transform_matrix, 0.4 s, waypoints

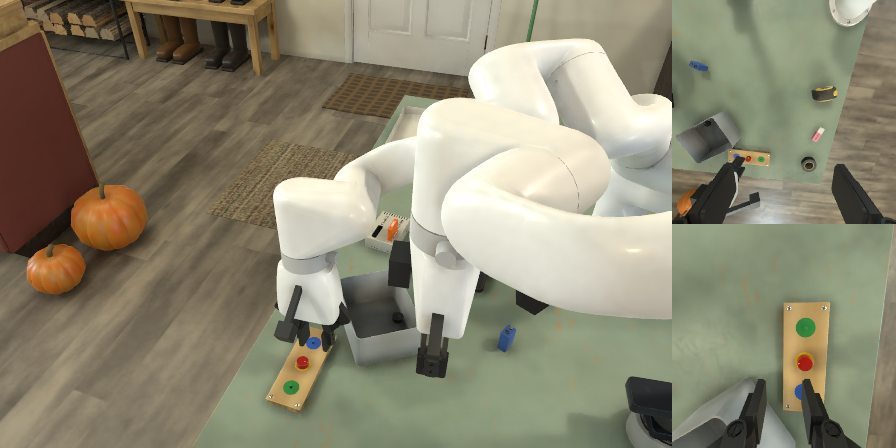R 564 -17 93, -8 14 -99, 99 -13 -9, 36. L 367 138 333, 0 0 -100, 0 100 0, 89. Camera 369 558 841, 19 -74 -64, -97 -23 -3
right matrix: 0.140 0.987 -0.076 0.564 0.981 -0.128 0.144 -0.017 0.133 -0.095 -0.987 0.093; gripper: 0.036
left matrix: -1.000 0.000 0.000 0.367 0.000 1.000 0.000 0.138 0.000 0.000 -1.000 0.333; gripper: 0.089

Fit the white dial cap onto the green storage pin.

right matrix: 0.447 0.846 -0.290 0.479 0.895 -0.420 0.152 -0.062 0.007 -0.327 -0.945 0.123; gripper: 0.000
